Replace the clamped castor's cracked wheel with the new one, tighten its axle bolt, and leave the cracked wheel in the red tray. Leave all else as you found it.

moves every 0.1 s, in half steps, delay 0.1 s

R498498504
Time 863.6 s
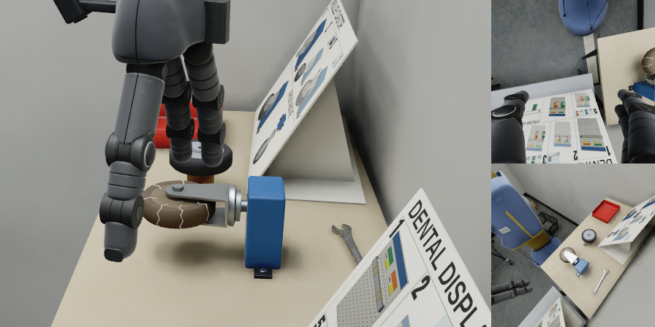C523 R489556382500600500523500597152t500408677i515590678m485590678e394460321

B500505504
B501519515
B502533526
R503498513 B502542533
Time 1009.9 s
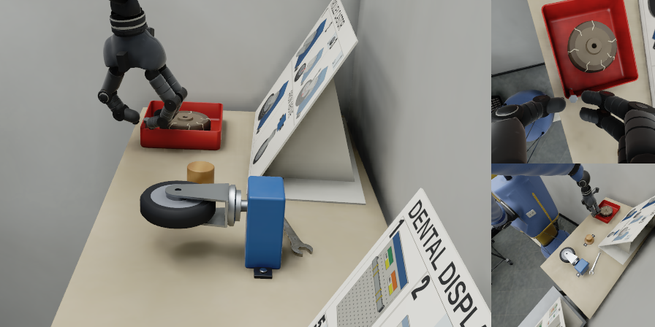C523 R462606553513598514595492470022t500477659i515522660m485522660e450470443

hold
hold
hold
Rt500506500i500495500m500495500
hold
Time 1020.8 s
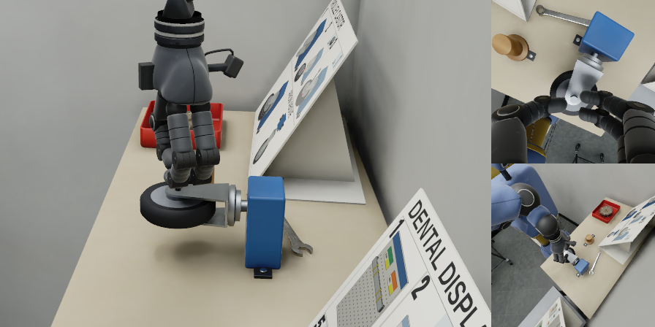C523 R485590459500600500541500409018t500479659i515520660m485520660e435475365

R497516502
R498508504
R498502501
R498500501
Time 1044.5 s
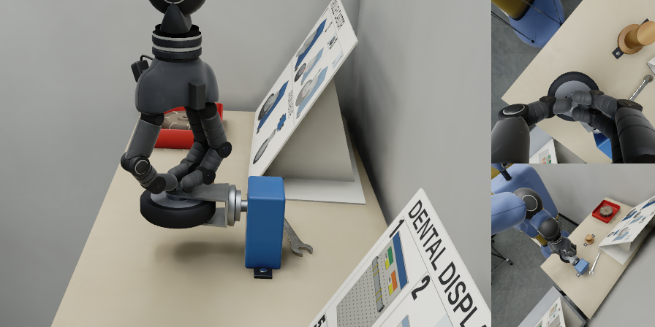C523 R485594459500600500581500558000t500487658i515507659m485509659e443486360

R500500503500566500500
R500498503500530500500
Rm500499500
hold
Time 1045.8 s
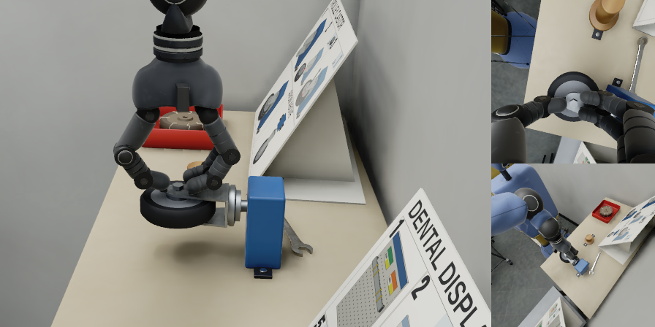C523 R485594459500600500597500523019t500479658i515520660m485520660e444488360

R500496503500492500500e491488502
R500494503500480500500e478470507
R497492502500462500500e478470507
R496494501500446500500e486484501
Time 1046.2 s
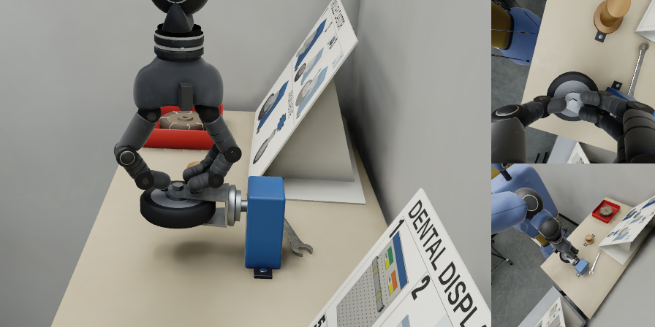C523 R485594459500600500594500533019t500478658i515520660m485520660e442484361

R498498501500428500500
R498498501499412498500e494494499
R498496501499404498500e491488502
R497496502500402500500
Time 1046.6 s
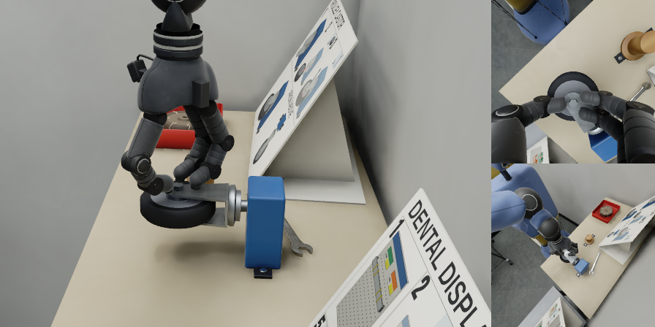C523 R485593459501600500561500579019t500478658i515520660m485520660e439481362

R498498504500406500500
R500498503500408500500
R498498501500410500500
R498498501499408498500
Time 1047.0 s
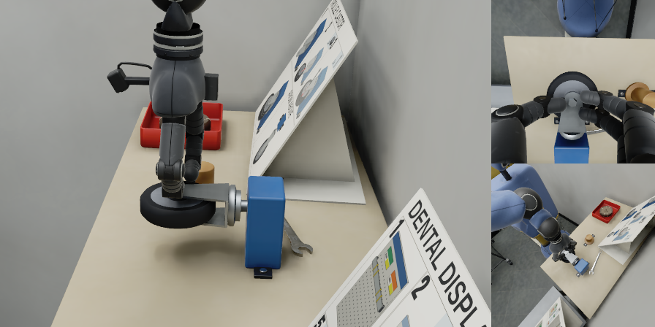C523 R485593459500600500503500600019t500478658i515520660m485520660e438480363

R497498502499404498500e491492502
R497496502500402500500
R497496502500404500500e490488503
R498498501500402500500
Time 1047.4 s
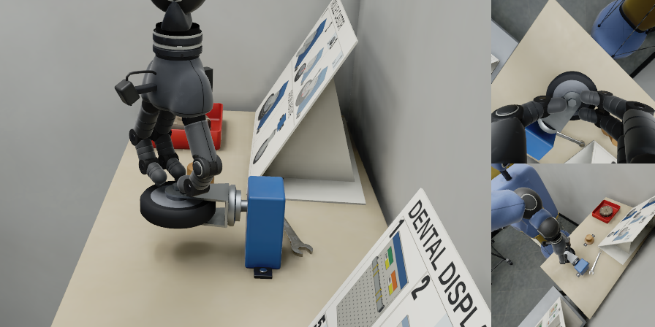C523 R485593459500600500431500572019t500478658i515520660m485520660e437478364

R498498501499402498500e491488505
R498498501500402497500
R498496501500404500500e488486504
R498498501500402500500
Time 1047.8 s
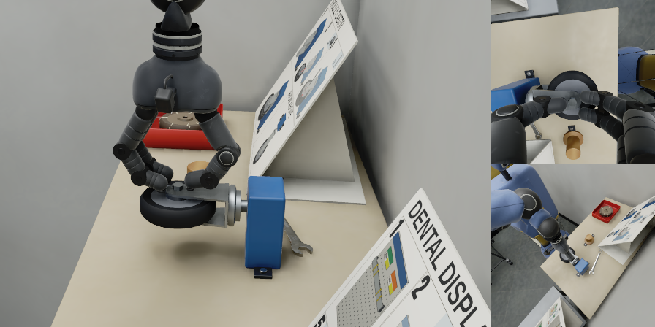C523 R485593459501600500400501507019t500478658i515520660m485520660e435475365

R498498504499402498500e490486507
R497498502499402498500
R497496502500402500500e489486509
R498498501500404500500
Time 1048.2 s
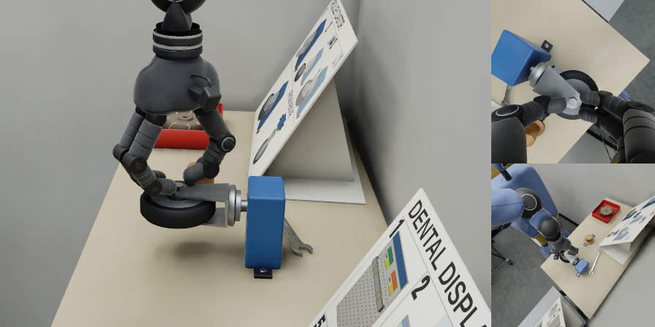C523 R485593459500600500421500439019t500478658i515520660m485520660e432471368

R498496501500402500500e488486507
R498498501500402500500
R497496502500402497500e489486509
R497498502500404497500
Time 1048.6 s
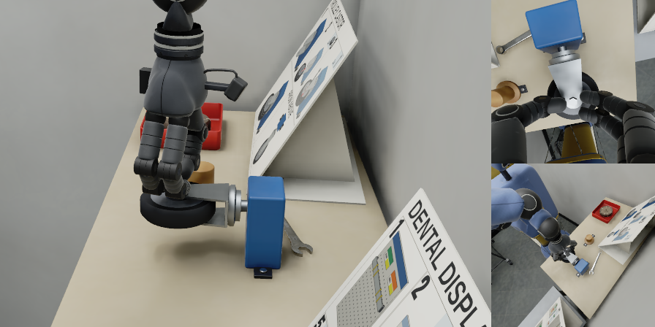C523 R485593459500600500482500402019t500478658i515520660m485520660e430468370

R498496501500404500500e490486510
R498498501500404500500
R498502501500402500500e490488513
R497504502500414500500
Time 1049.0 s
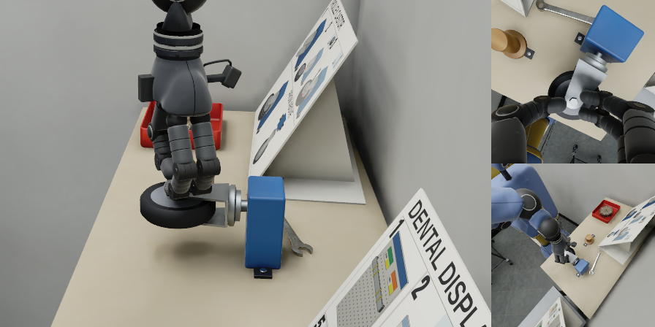C523 R485594459500600500553500415019t500478658i515520660m485520660e427465372

R497500502499452498500
hold
hold
R498498501t500503500i500498500m500498500
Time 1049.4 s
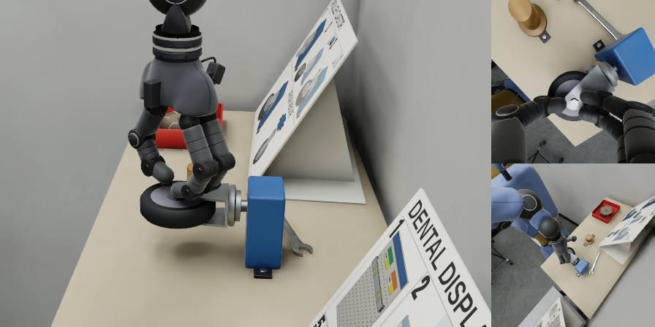C523 R485594459500600500576499435019t500478658i515520660m485520660e426463375

Rt500506500i500495500m500495500
Rm500495500
Rt500504500i500495500m500495500
Rt500503500i500495500m500495500
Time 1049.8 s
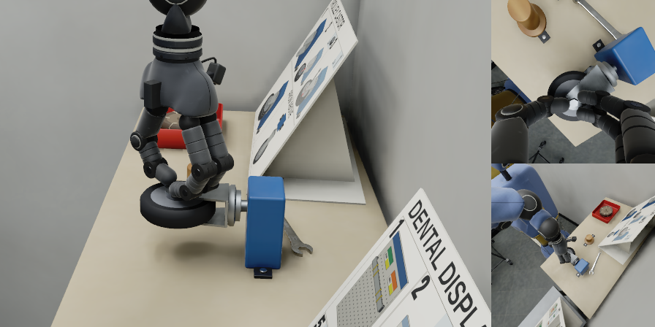C523 R485594459500600500576499435009t500484658i515515660m485516660e426463374

Rt500503500i500495500m500495500
Rt500503500i500495500m500495500
Rt500498500i500495500m500495500
Rt500500499i500500499m500499499
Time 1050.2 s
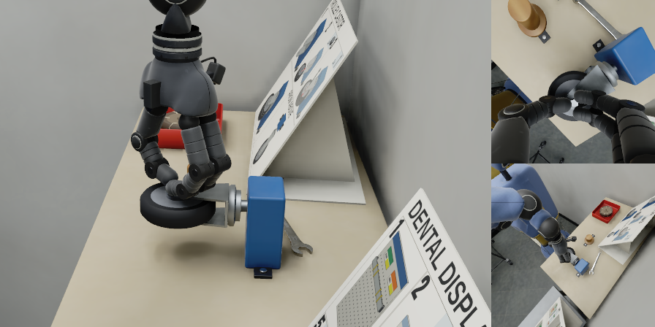C523 R485594459500600500576499435001t500486659i515510660m485510660e426463374

Rt500502498i500500498m500500498
Rt500504499i500499499m500499499e512516486
R498498501500506500500t500504499e523530475
R500498500500516500500e531538468
R498498501500530500500e536544468
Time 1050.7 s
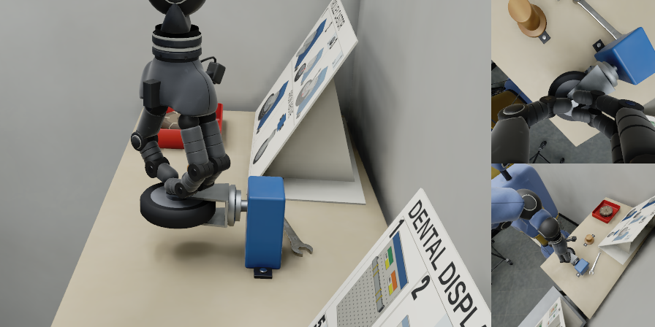C523 R485594459500600500575500434000t500487658i515508659m485508659e428465372

R498500501500544500500
R501500502500564500500t500503499i500499500m500499500
R500500500498586501500
R500500500498598501500e516520488
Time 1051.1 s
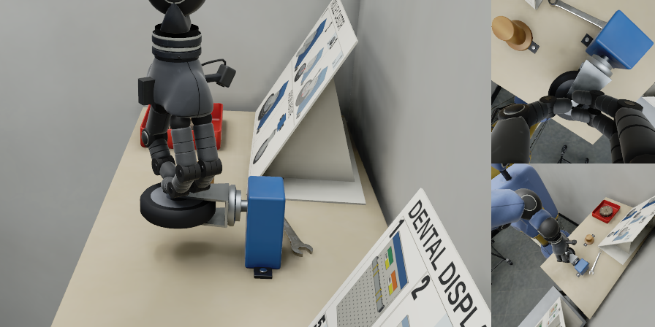C523 R485594460501600500550500413000t500487658i515507659m485507659e433472367

R500500500500600500500
R499500498500600500500e510518487
R497500500500596500500
R497500500500596500500e511518489
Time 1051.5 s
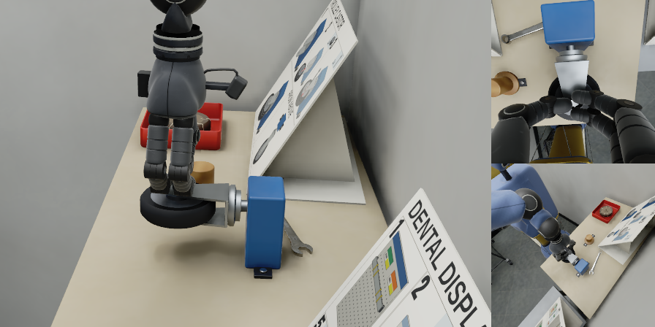C523 R485594460500600500479500402000t500487658i515507659m485507659e435476365

R497500500500596500500
R496500498501596502500t500504498e510516490
R496500498501594502500m500499499
R494500499498594501500
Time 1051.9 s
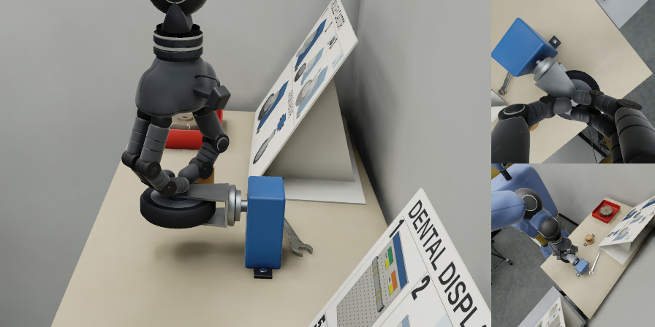C523 R485594460501600501420501440000t500486658i515507659m485507659e437478363

R496500501498594501500e511516494
R496500501500594500500t500504498m500501500e499502498
R493500500500594500500e498500497
R494500502500592500500
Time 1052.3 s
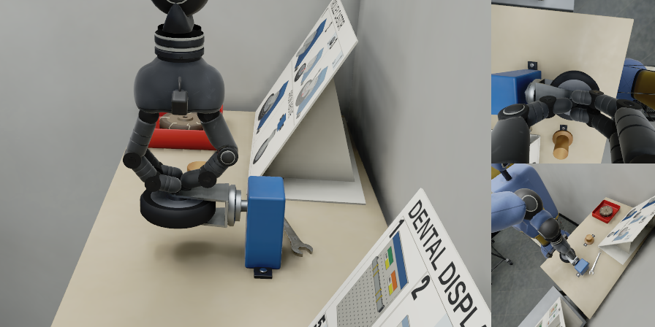C523 R485594459501600500400501505000t500486658i515507659m485506658e438480362

R494500502501594502500e510514493
R494500502501594502500
R495500504500596500500
R495500504500596500500e512518496
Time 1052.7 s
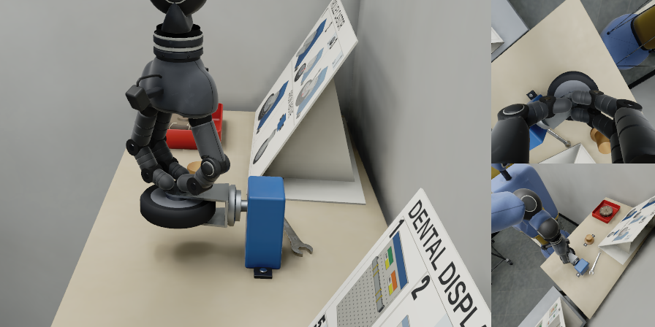C523 R485594459501600501427500568000t500486658i515507659m485507659e439482361

R495500504500596500500
R496500505501596502500e509514495
R496500505501594502500
R496500505500596500500e510514497
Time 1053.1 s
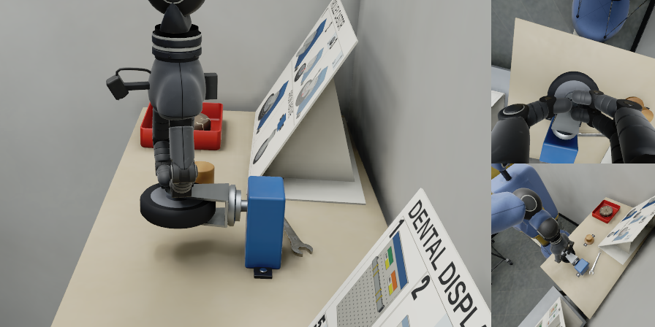C523 R485594459501600500488500599000t500486658i515507659m485507659e441484360

R496500505500594500500
R498500507500594500500t500503499e511516494
R499500506501596502500m500499500
R499500506501594502500e509514495
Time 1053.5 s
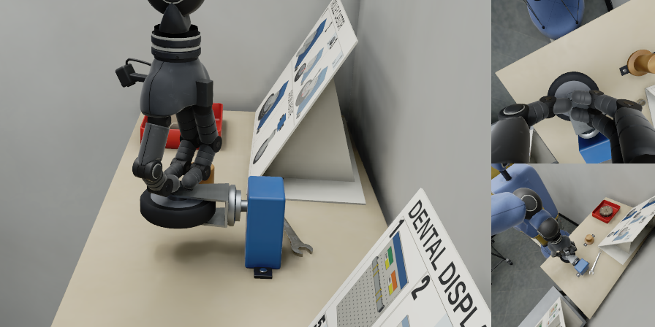C523 R485594459501600500556500583000t500487658i515507659m485507659e443487360

R500500503500594500500
R501498504500584500500
R501500504500550500500t500503499
R500500503e500502500
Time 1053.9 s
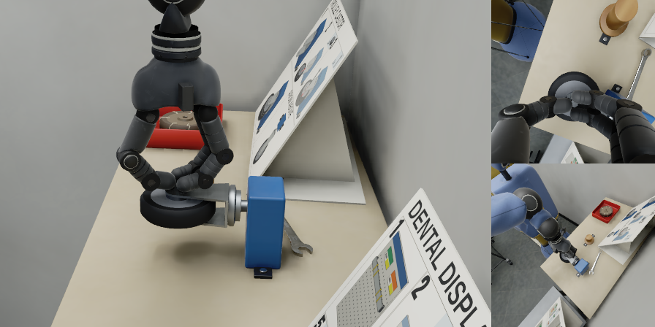C523 R485594459501600500595500531000t500487658i515507659m485506659e445490359

hold
hold
hold
Rt500499499i500504500m500504500
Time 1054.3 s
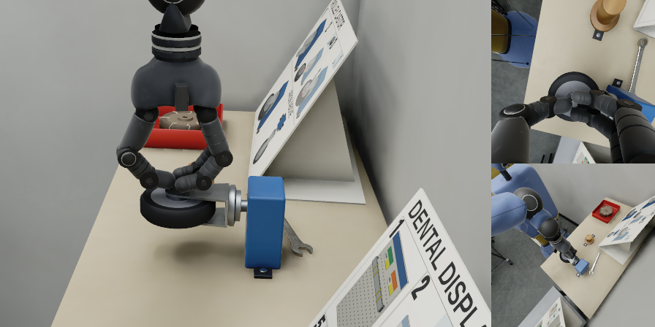C523 R485594459501600500597500524000t500487658i515507659m485506659e445489359

Rt500494500i500510501m500510501
Rt500492501i500512501m500513501
Rt500493501
hold
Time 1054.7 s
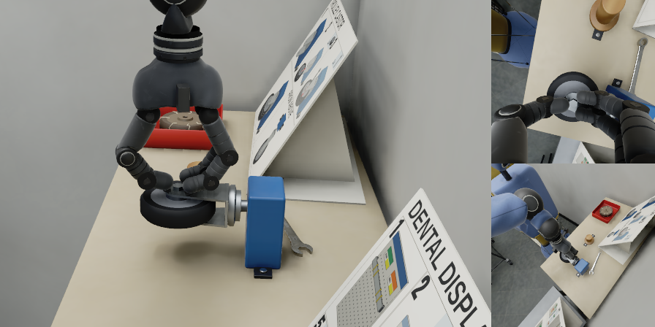C523 R485594459500600500597500524013t500481658i515516660m485516659e445490359

Ri500502500
hold
R498496501500498500500
R498494501500488500500e486480505
R497492502500474500500e476464511
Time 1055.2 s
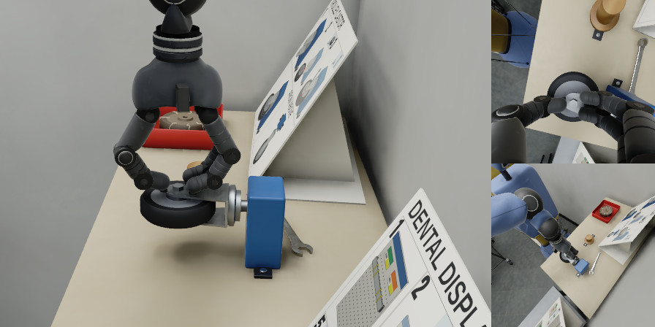C523 R485594459500600500597500524019t500478659i515519660m485520660e445489359

R495492504500454500500e480474507
R498496501500436500500e491490502
R500498500500420500500
R498498501499408498500e493492500
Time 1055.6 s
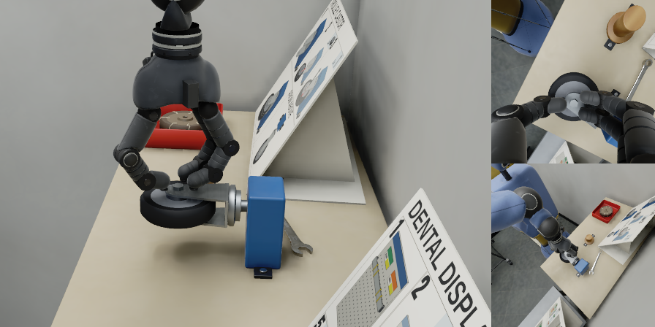C523 R485593459500600500584500554019t500478659i515519660m485520660e441483361

R497498502499402498500
R498496504500402500500e491488502
R500498503500404500500
R498498501500404500500e491490502
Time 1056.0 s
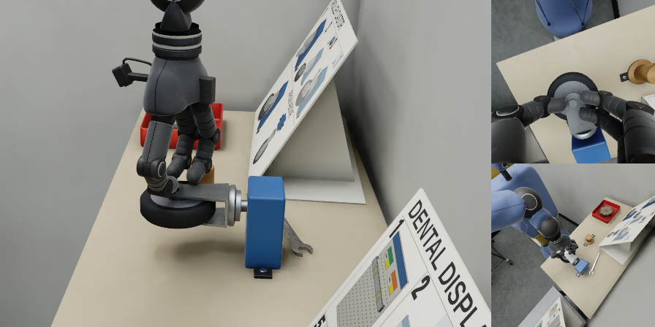C523 R485593459500600500528500596019t500478659i515519660m485520660e439481362

R498498501500406500500e499504496
R498496501499408498500
R498498501499408498500
R497498502500406500500e493492500
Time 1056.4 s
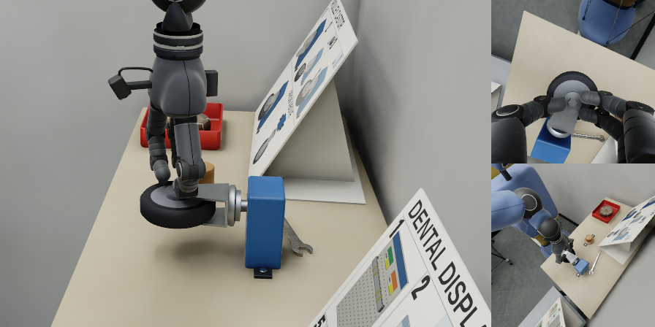C523 R485593459500600500459500591019t500478659i515519660m485520660e438480363

R497498502500404500500
R497496502499404498500e490488503
R498498501499404498500
R498498501500402500500e491488505
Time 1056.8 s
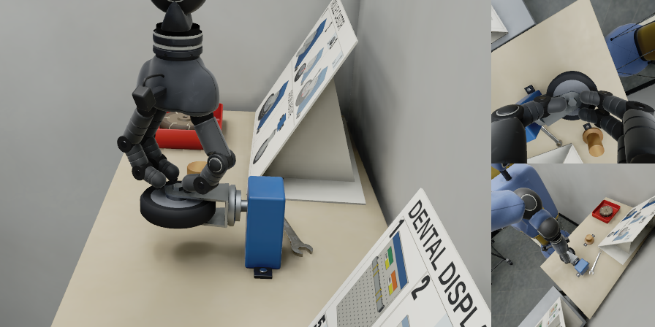C523 R485593459500600500409500542019t500478659i515519660m485520660e437477364

R498498501500402500500
R497496502500402500500e491488505
R497496502499404498500
R498498501500402497500e489488506
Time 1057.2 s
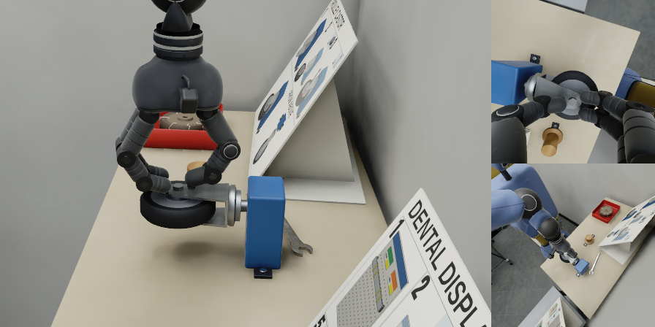C523 R485593459500600500404500471019t500478659i515519660m485520660e435474365

R498498501500402500500
R498496501500402500500e490488507
R498498504500402500500
R497498502500404500500e489488509
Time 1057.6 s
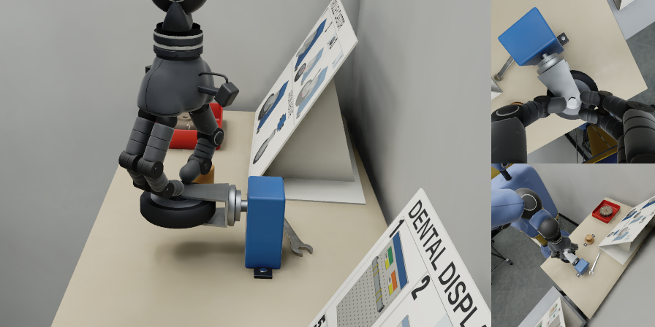C523 R485593459500600500449500414019t500478659i515519660m485520660e432471368

R498498501500404500500
R498496501500404497500e488486507
R498496501500404497500
R497500502500402500500e490486510
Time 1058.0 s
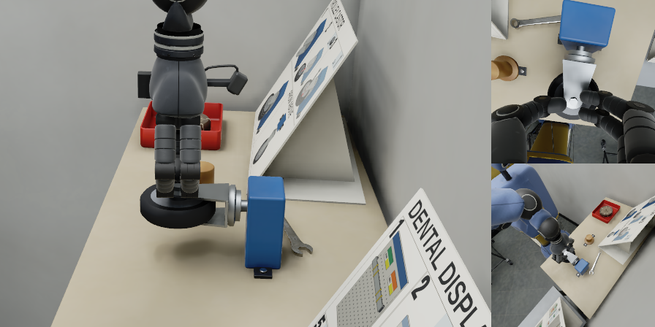C523 R485593459500600500519500402019t500478659i515519660m485520660e429468370

R497502502500404500500
R498502501500432500500
R497500500500472500500
hold
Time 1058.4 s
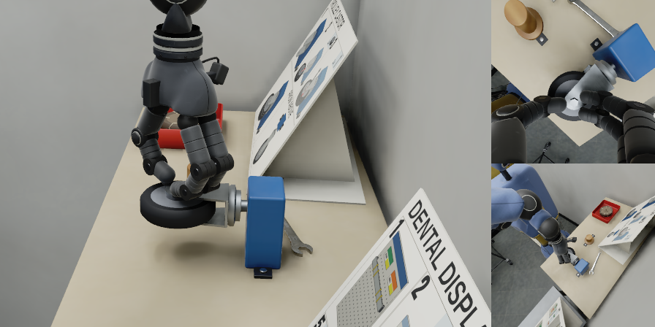C523 R485594459500600500574500433019t500478659i515519660m485520660e428465372

hold
Rt500503500i500499500m500499500
Rt500506500i500495500m500496500
hold
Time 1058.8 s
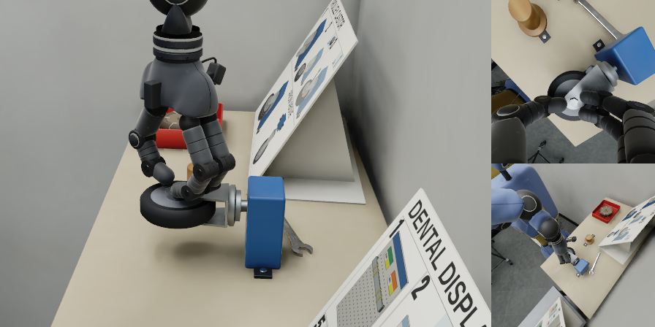C523 R485594459500600500576500435017t500480659i515519660m485519660e428465372

Rt500504500i500495500m500496500
Rt500503500i500495500m500496500
Rt500503500i500495500m500496500
Rt500499500i500495500m500496500
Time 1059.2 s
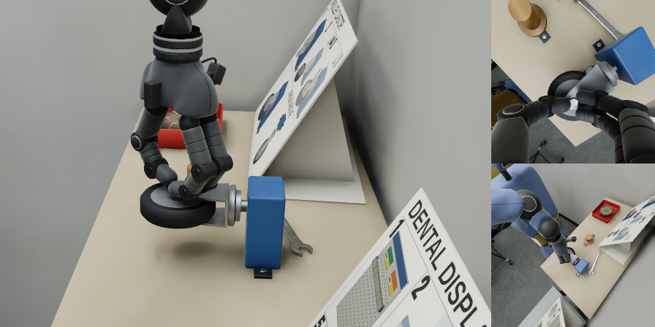C523 R485594459500600500576500435006t500485659i515513660m485514660e428465372

Ri500495500m500496500
Rm500496500
Rt500499500m500495500
Rt500502499m500500499
Rt500505498i500498499m500499499
